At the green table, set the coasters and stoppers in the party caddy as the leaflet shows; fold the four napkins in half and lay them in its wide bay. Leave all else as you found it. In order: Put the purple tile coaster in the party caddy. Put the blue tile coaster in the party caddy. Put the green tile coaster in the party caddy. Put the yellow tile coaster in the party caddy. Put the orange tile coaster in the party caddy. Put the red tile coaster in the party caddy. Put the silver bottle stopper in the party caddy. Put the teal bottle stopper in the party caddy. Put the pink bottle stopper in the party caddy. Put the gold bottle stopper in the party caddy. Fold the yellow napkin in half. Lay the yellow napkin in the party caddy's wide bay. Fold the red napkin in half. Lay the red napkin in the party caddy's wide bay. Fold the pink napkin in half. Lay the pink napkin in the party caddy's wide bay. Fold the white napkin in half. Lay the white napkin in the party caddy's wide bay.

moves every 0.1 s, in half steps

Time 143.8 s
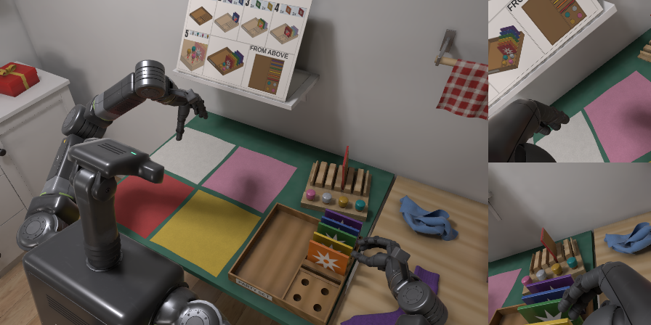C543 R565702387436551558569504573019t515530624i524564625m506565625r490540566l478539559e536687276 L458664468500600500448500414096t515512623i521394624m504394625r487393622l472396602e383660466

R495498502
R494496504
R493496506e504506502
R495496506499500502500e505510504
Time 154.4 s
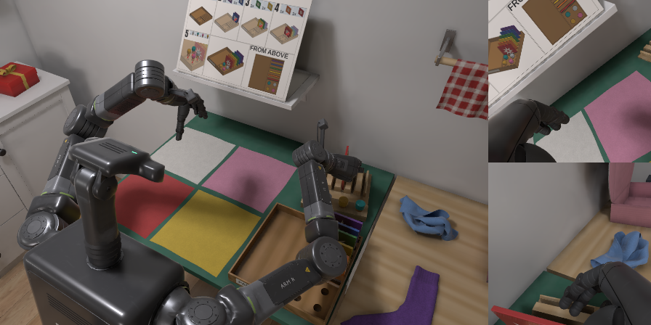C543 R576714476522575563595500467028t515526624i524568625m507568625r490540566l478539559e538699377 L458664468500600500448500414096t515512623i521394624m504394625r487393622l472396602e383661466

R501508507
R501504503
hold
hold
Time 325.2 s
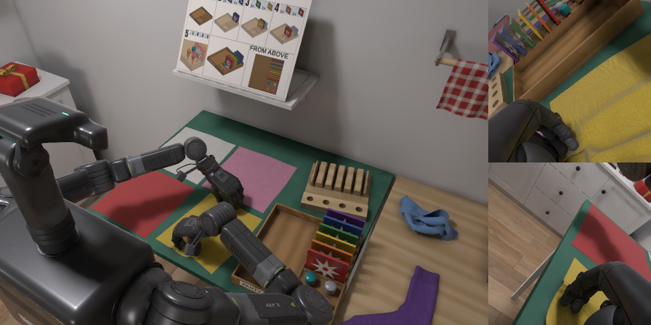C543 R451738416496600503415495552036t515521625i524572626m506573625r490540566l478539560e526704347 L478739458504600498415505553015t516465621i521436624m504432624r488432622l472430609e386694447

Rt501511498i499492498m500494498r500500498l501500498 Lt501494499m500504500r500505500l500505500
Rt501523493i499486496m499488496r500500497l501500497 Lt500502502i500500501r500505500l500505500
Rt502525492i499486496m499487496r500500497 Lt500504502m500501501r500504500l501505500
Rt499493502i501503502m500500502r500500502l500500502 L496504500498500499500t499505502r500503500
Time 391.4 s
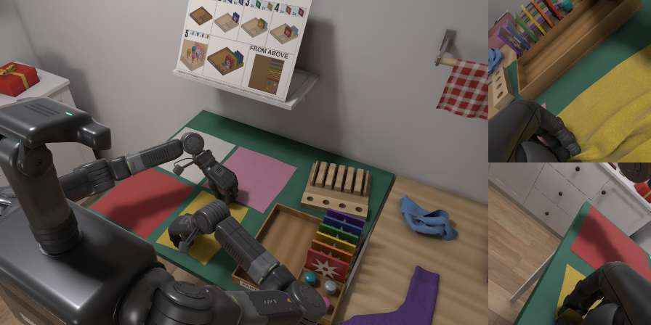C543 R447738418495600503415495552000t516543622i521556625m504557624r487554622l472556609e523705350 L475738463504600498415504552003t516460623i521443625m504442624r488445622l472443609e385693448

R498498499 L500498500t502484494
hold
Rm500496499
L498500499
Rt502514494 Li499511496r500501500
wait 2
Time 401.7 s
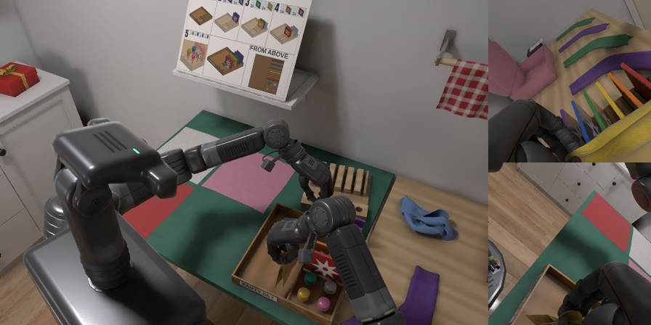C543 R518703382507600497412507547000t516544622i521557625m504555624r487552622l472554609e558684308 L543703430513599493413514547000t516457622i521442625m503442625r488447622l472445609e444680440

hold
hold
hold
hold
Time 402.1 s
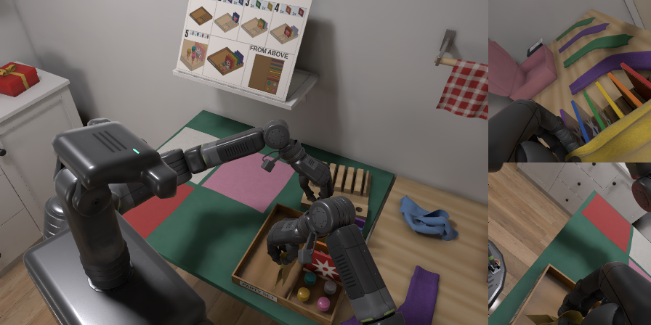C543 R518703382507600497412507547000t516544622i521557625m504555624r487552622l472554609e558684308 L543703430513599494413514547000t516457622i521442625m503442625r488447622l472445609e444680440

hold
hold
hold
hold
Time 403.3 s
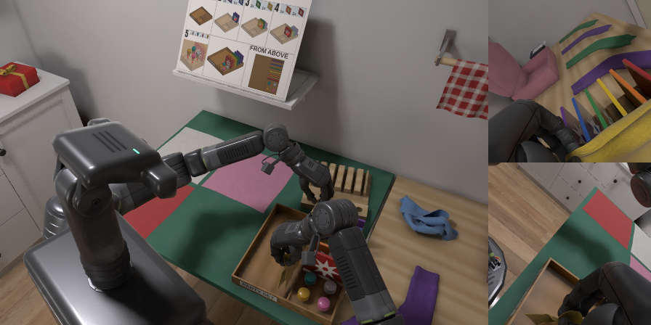C543 R520707382507600496412508548000t516544622i521557625m504555624r487552622l472554609e558685307 L545706431516598491413518547000t516457622i521442625m503442625r488447622l472445609e443682439

R506512501 L503510504498500495500
R504510500 L498508504498500495500
R500508500499500497500 L496506505497500496500
R498506499 L492506503499500497500
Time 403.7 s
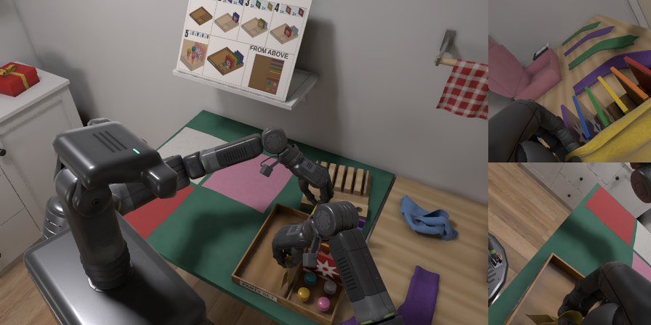C543 R521709383508600496413510547000t516544622i521557625m504555624r487552622l472554609e558686307 L545708432519598490414522546000t516457622i521442625m503442625r488447622l472445609e442684439

R498504499 L492508503499500497500
R498506499 L490508502499500497500
R498506499498500499500 L492506503499500497500
R496506500 L492506503499500497500
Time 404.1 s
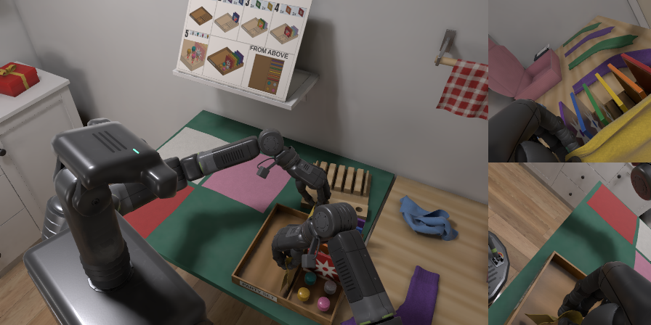C543 R521711383509599495413510547000t516544622i521557625m504555624r487552622l472554609e558686307 L543710432521597489414523546000t516457622i521442625m503442625r488447622l472445609e440686439

R496504500499500497500 L495506502499500497500
R496504500 L496508500497500496500
R496504500 L498508499
R495506502499500497500 L498510499499500497500
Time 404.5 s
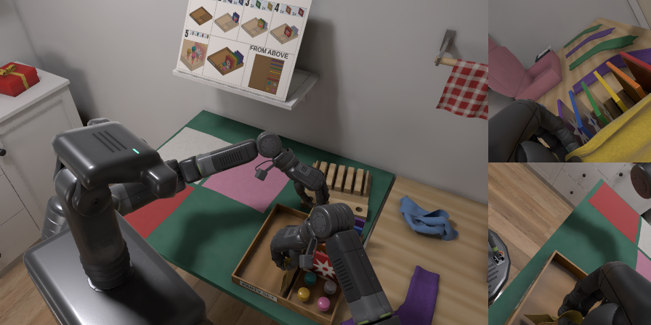C543 R520712383510599495413511547000t516544622i521557625m504555624r487552622l472554609e557687307 L543712433523597488415526546000t516457622i521442625m503442625r488447622l472445609e439688439

R495506502 L501508498499500497500
R493504501 L499510497499500497500
R494504499499500497500 L499508497499500497500
R496504500 L499508497499500497500
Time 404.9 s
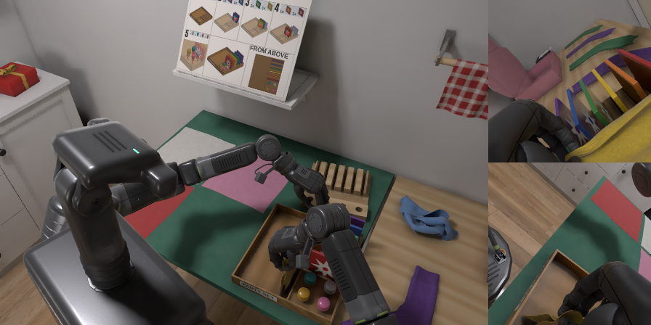C543 R519713383512599494413514547000t516544622i521557625m504555624r487552622l472554609e557687308 L543714432524596487415528546000t516457622i521442625m503442625r488447622l472445609e438690438

R496502500 L500506500499500497500
R496502500 L500506500499500497500
L499504497
R498500499
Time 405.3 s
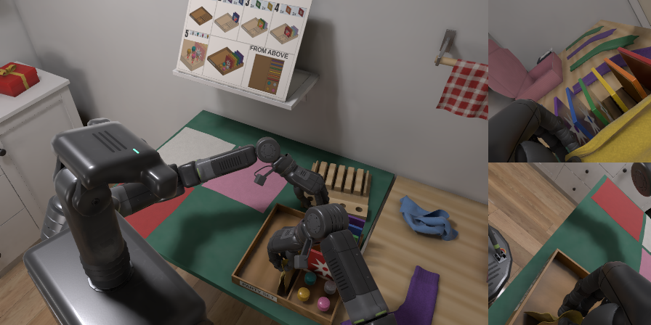C543 R519714384512599494413514547000t516544622i521557625m504555624r487552622l472554609e557687309 L544716432526596486416529545000t516457622i521442625m503442625r488447622l472445609e438691437

hold
R498498499
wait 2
R498498499
R497500501 L498498499
R496502500 L497500501
R493504501 L496502500
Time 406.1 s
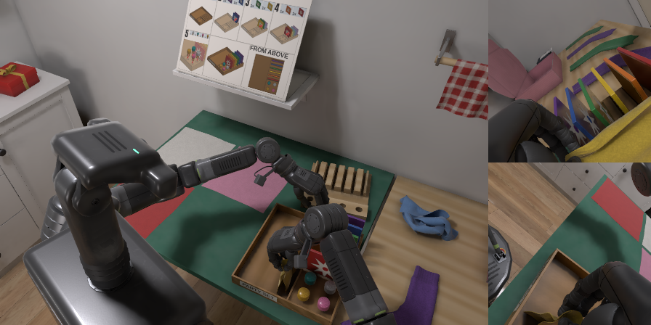C543 R519715384512599494413514547000t516544622i521557625m504555624r487552622l472554609e556688309 L543716432526596486416529545000t516457622i521442625m503442625r488447622l472445609e438691437

R490504502 L495504502
R488506503 L495504502
R487508505 L495504502501500503500
R489508504 L496504500
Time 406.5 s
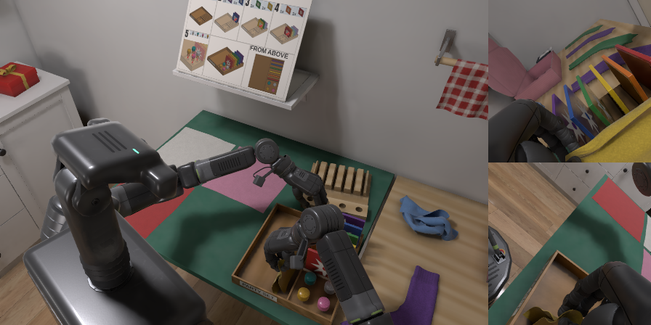C543 R517716385512599494413514547000t516544622i521557625m504555624r487552622l472554609e556689310 L543717433525596487416528545000t516457622i521442625m503442625r488447622l472445609e437691437

R489506504 L495504502
R489508504 L493506501
R489508506 L490506502502500501500
R487508505 L488508503
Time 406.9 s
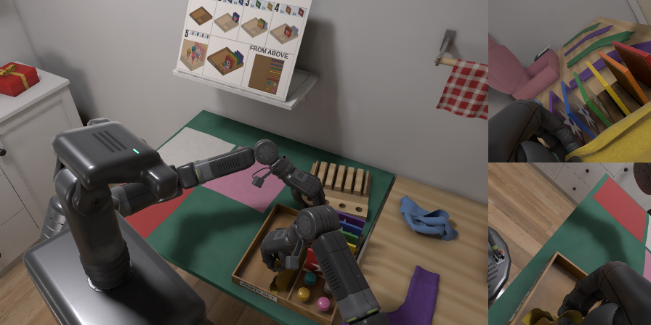C543 R515718386512599493413514547000t516544622i521557625m504555624r487552622l472554609e555690311 L541719433524596487415527546000t516457622i521442625m503442625r488447622l472445609e436692438

R487510505 L487510505
R487510505 L487510505499500502500
R487510505 L487510505501500503500
R486510507 L489510506
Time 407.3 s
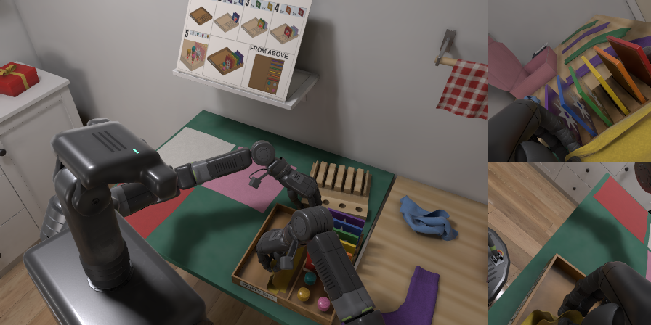C543 R512721387512599493413514547000t516544622i521557625m504555624r487552622l472554609e554691313 L539721435523597487415526546000t516457622i521442625m503442625r488447622l472445609e434693438

R486510507 L489510506
R487510505 L487510505501500503500
R485510504 L487510505
R485510504 L487510505e490498507
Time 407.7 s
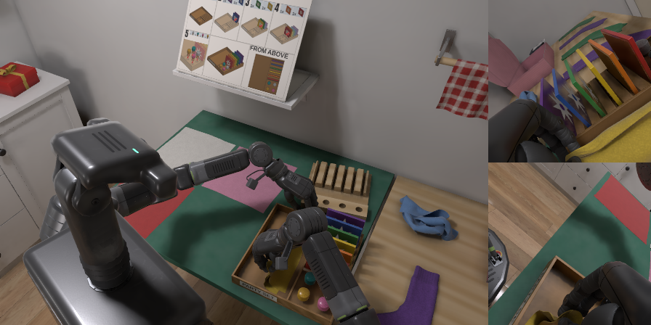C543 R510723389512599493413514547000t516544622i521557625m504555624r487552622l472554609e552693314 L536724436522597488415525546000t516457622i521442625m503442625r488447622l472445609e432694438

R486510507 L487508505502500501500
R486510507 L487508505
R486508507 L487508505501500503500
R485508504 L487508505501500503500
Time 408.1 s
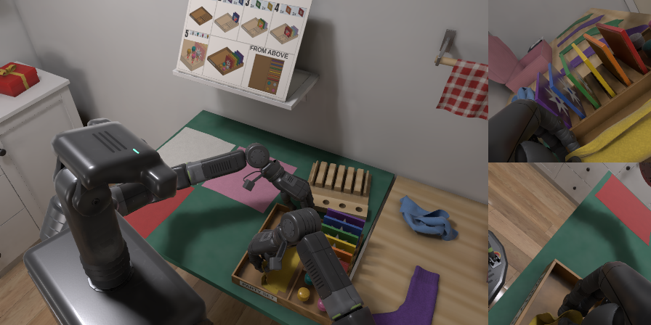C543 R507726390512599493413514547000t516544622i521557625m504555624r487552622l472554609e551694316 L534726438521597489414523546000t516457622i521442625m503442625r488447622l472445609e430694439

R487508505 L487508505501500503500
R487510505 L487508505501500503500
R486508507 L487508505503500504500
R486508507502500501500 L487506505
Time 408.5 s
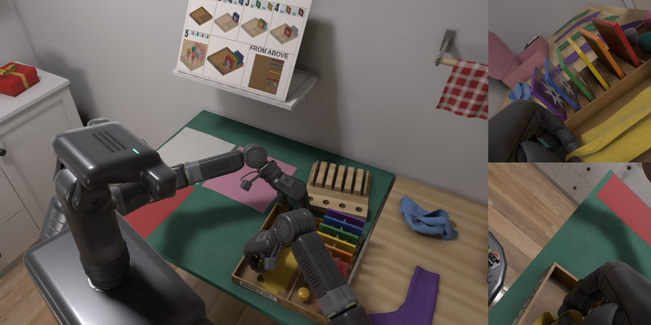C543 R504728392512599493413514547000t516544622i521557625m504555624r487552622l472554609e549695318 L531729439519598490414521546000t516457622i521442625m503442625r488447622l472445609e428694440

R487508505 L487508505501500503500
R485510504 L487508505501500503500
R485510504 L487508505
R486508507 L487508505501500503500
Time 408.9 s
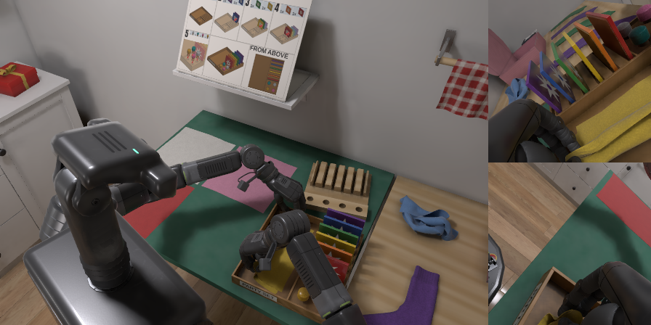C543 R501730393512599494413513547000t516544622i521557625m504555624r487552622l472554609e548697319 L528731440517598491414519547000t516457622i521442625m503442625r488447622l472445609e426694440

R487508505 L489508506501500503500
R489506504 L489510506
R495504502501500503500 L489510504501500503500
R497500501
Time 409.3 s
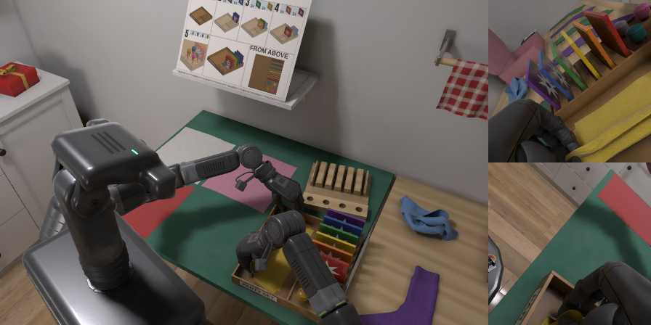C543 R499732394511599494413513547000t516544622i521557625m504555624r487552622l472554609e547698320 L527731441517598492414519547000t516457622i521442625m503442625r487444622l472445609e425694440

R498498499500500500500
R498498499
hold
hold
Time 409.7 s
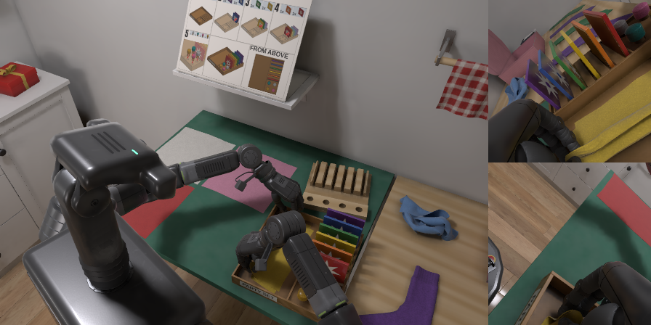C543 R499732394511599494413513547000t516544622i521557625m504555624r487552622l472554609e547698320 L527731441517598492414519547000t516457622i521442625m503442625r487444622l472445609e425694440

R497496501499500497500 L493508501497498501500
R495494502498500495500 L490506502496498498500
R494494504495500491500 L488504503494500493500
R492492503493500488500 L485500504492500489500
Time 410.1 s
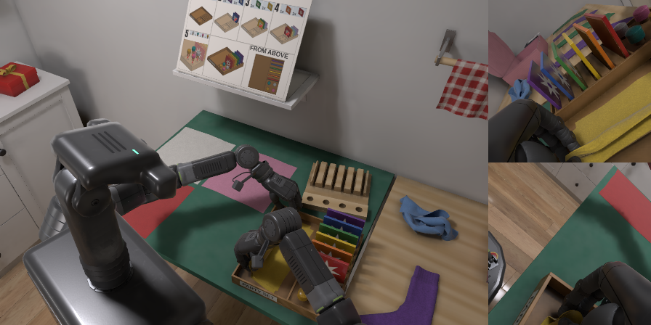C543 R498731395516598492413518547000t516544622i521557625m504555624r487552622l472554609e546697322 L526731442521597490415523547000t516457622i521442625m503442625r487445622l472445609e423695440

R492492503493500488500 L486496502491500487500
R491492500494500489500 L488494503493498488500
R494494499496500489500 L493492501493500490500
R494494499497500492500 L496492500495500491500
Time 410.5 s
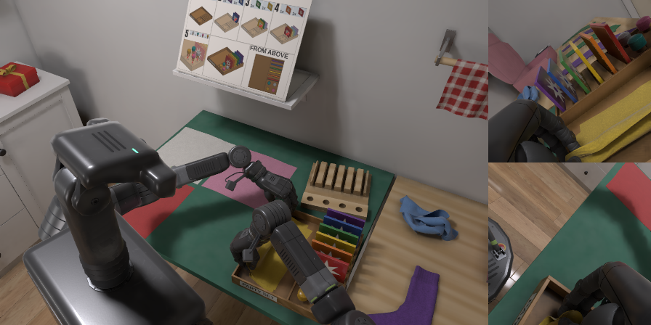C543 R497730395523597488415526546000t516544622i521557625m504555624r487552622l472554609e545695328 L524730443528595485417532545000t516457622i521442625m503442625r488447622l472445609e419698439

R498496499497500496500
L499496497
hold
hold
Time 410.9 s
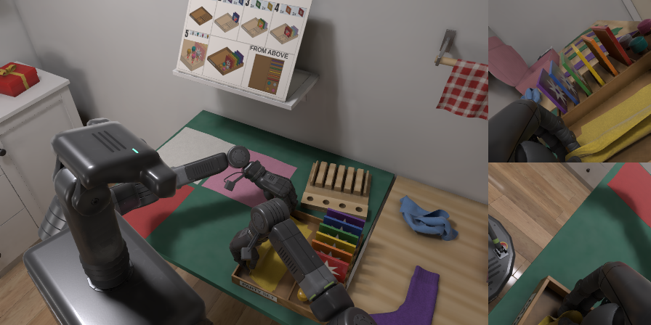C543 R497730396524596487415528546000t516544622i521557625m504555624r487552622l472554609e545694329 L524730442530594484417534544000t516457622i521442625m503442625r488447622l472445609e418699439

hold
hold
hold
R502498496
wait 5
Rt501511495i499490497l500501500 Lt501490496i499509497m501504499
R499496497t500504499i499494499m500499500r500503500l500503500 L499496497t501492497i499508498m501503499
Rt499492502i500502500m500505501r500508500l500507500 Lt501494498i499507498m500502499r500499500l500499500
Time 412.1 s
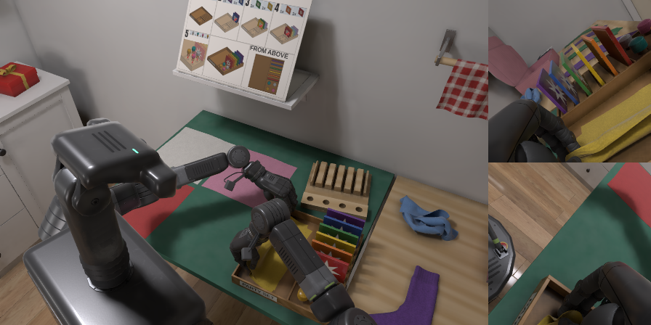C543 R497730395524596487415528546000t516544622i521557625m504555624r487553622l472555609e545694329 L524729442530594484417534544000t516457622i521442625m504442625r488447622l472445609e418699439

R499494497t499489502i500504500m500506501r500509500l500507500 L498496499t500499500i500503499m500500499r500496500l500496500
Rt500487502i500506500m500507501r500508500l500508500 L498496499t500509501i500496500m500496500r500491500l500492500
R501494498i500506500m500505500r500505500l500506500 L498494499t500512502i500494501m500495501r500491500l500492500
Rt500495500i500504500m500504500r500504500l500505500 Lt499511502i500493501m500495501r500493500l500493500
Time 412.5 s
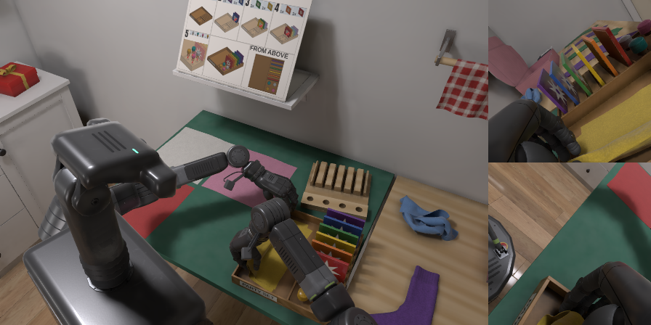C543 R497729395524596487415528546016t515531624i521562625m504562625r487563622l472564609e545694329 L523729443530594484417534544010t516464623i521440625m504439625r488439621l472438609e418698439

R498494499t500496500i500504500m500504500r500504500l500504500 L498494499t499508501i500494500m500495500r500494500l501493500
R496494500t500496500i500504500m500504500r500505500l500505500 L496494500t500505500m500496500
R495490502502500501500t500495500i500504500m500504500r500504500l500505500 L493490501502500501500t500505500i500495500m500495500r500495500l500495500
R493488501t500495500i500505500m500505500r500504500l500505500 L490488502501500503500i500497500r500497500
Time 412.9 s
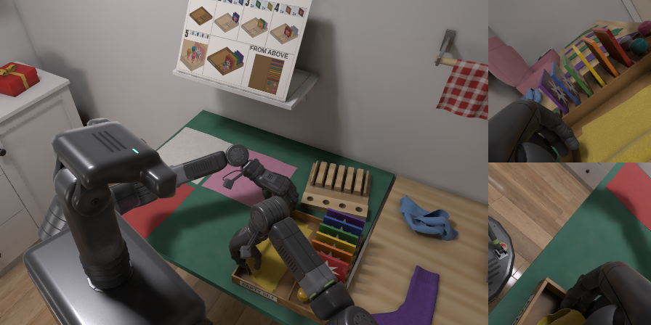C543 R497728396524596487415527546025t515527624i521567625m504567625r487568622l472570609e545693329 L523728443530594484417534545024t515473624i521434625m504433625r488433622l473431609e417698439

R490488502501500503500t500496500m500504500r500504500l500504500 L490488502501500503500t500505500i500495500m500495500r500495500l500495500
R490488502501500503500t500495500i500505500m500504500r500505500l500504500 L490488502501500503500
R492488503503500504500m500504500l500503500 L490486502503500504500t500505500i500495500m500495500r500495500l500495500
R489482504503500504500t500495500i500505500m500505500r500504500l500505500 L487482505502500505500t500504500
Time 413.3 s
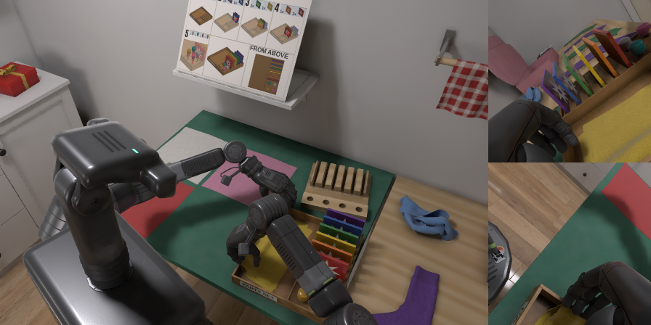C543 R495726397522597488415525546036t515521624i521572625m504572625r487573622l472575609e544693331 L521726444528595485416532545034t515478624i521428625m504428625r488428622l473426609e416697441

R484478506504500506500t500496500i500504500m500504500r500504500 L483476508503500508500t500505500i500495500m500495500r500495500l500495500
R478470509505500509500t500495500i500505500m500504500r500505500l500505500 L478470509507500510500t500504500
R473466511507500510500t500495500i500505500m500504500r500505500l500504500 L473464510507500512500t500506500i500494500m500495500r500495500l500494500
R472462513507500510500t500495500m500504500r500504500l500504500 L472462513507500514500t500504500i500496500l500496500
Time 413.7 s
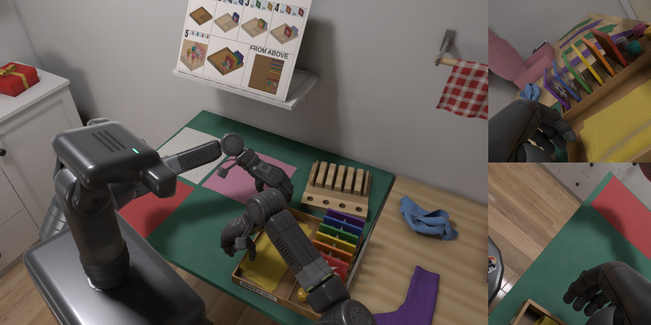C543 R490721399517598491414519547047t515516624i521578625m504578625r487579622l472581609e543692333 L516721447521597489414524546045t515483624i521423625m504423625r488422622l472420609e414692443

R473462511506500511500t500494500i500505500m500506500r500505500l500505500 L472460513507500514500t500506500i500494500m500494500r500494500l501496500
R478468509506500511500m500504500 L475466510507500512500t500504500i500497500m500497500r500496500l500497500
R484478506t500496500i500504500m500504500r500504500l501503500 L484476506505500509500t500505500i500496500m500496500r500496500l500497500
R490486502503500504500 L490486502l500497500
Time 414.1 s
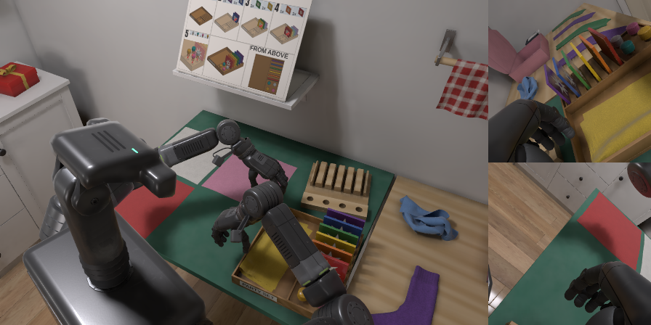C543 R486715402511599494413512547057t515511624i521583625m504583625r487583622l472586609e542692335 L511715449514599493413516547055t514488624i521418625m504418625r488417622l473416609e413687446

Rm500501500 L496494500501500503500r500498500l500498500
Lm500499500
hold
hold
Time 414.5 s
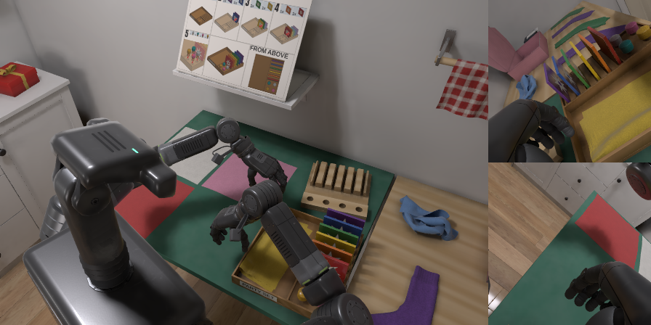C543 R485714402510599495413511547060t515509624i521584625m504584625r487585622l473586609e542692336 L510714450512599493413514547060t514491624i521416625m504416625r488415622l472413609e413687446

hold
hold
L502496496
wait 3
B500502501
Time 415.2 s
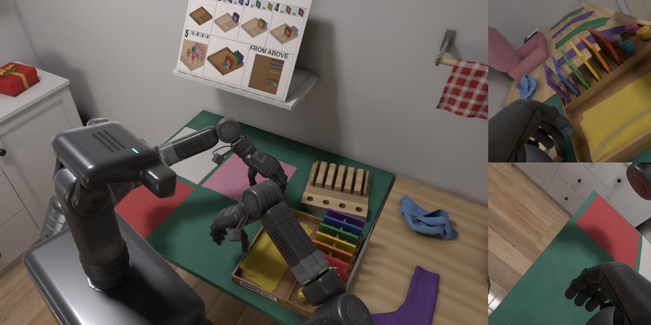C543 R485714402510599495412511547060t515509624i521584625m504584625r487585622l473586609e542692336 L510714450512599493413514547060t514491624i521416625m504416625r488415622l472413609e413687446

B498508503
B496518507
B494528511
R492498503 B492537515
